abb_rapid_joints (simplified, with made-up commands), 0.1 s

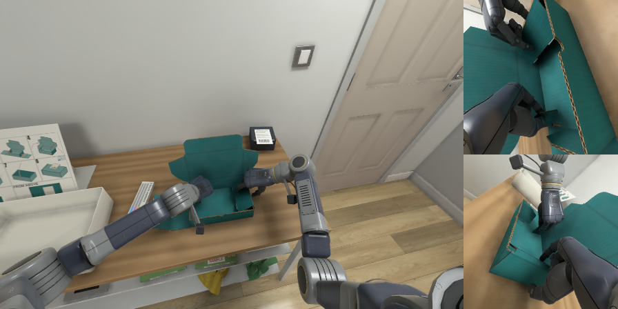R joints 8 29 2 71 53 -91 -87, 530 -107 48, 17 27 -95, 13 95 29, 31, tips 15 15 124, 14 79 125, 7 42 65, -10 40 66, -21 39 60. L joints 38 50 -93 93 18 -56 -2, 540 80 41, 42 36 -83, -55 83 8, 0, tips 10 -41 123, 16 -52 125, 6 -45 63, -10 -43 56, -22 -42 51. Torso joints 593. Base. Camera 110 -9 659, 72 -7 -69, -10 -99 0
T_ROB_R: MoveAbsJ [7.6,29.2,1.5,70.7,53.4,-90.7,-87.3], v10, fine, tool0;
T_ROB_R: g_MoveTo 30.6;
T_ROB_R: Set_thumb [15.4,15.1,124.0];
T_ROB_R: Set_index [14.5,79.1,125.0];
T_ROB_R: Set_middle [6.9,42.3,65.5];
T_ROB_R: Set_ring [-10.0,40.3,65.9];
T_ROB_R: Set_little [-21.4,39.1,59.7];
T_ROB_L: MoveAbsJ [37.6,49.8,-93.3,92.9,17.6,-56.3,-2.2], v10, fine, tool0;
T_ROB_L: g_MoveTo 0.0;
T_ROB_L: Set_thumb [10.2,-40.8,123.5];
T_ROB_L: Set_index [16.5,-52.4,125.3];
T_ROB_L: Set_middle [6.3,-44.7,62.8];
T_ROB_L: Set_ring [-9.8,-42.8,55.7];
T_ROB_L: Set_little [-21.7,-41.6,51.2];
Set_torso [592.7];
Set_base [0.0,0.0,0.0];

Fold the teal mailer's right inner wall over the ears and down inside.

T_ROB_R: MoveAbsJ [7.1,29.0,1.0,68.4,52.5,-89.8,-87.8], v150, fine, tool0;
T_ROB_R: g_MoveTo 30.1;
T_ROB_R: Set_thumb [15.5,15.2,124.0];
T_ROB_R: Set_index [15.5,76.4,126.0];
T_ROB_R: Set_middle [5.8,43.8,80.0];
T_ROB_R: Set_ring [-10.0,40.4,66.0];
T_ROB_R: Set_little [-20.7,39.1,59.1];
T_ROB_L: MoveAbsJ [37.1,50.1,-93.2,92.0,18.7,-56.1,-2.7], v40, fine, tool0;
T_ROB_L: Set_thumb [15.9,-73.7,106.5];
T_ROB_L: Set_index [23.6,-19.5,105.4];
T_ROB_L: Set_middle [6.3,-44.8,62.7];
T_ROB_L: Set_ring [-9.9,-43.0,55.3];
T_ROB_L: Set_little [-21.1,-40.8,52.0];
Set_torso [591.4];
Set_base [0.0,0.1,0.0];
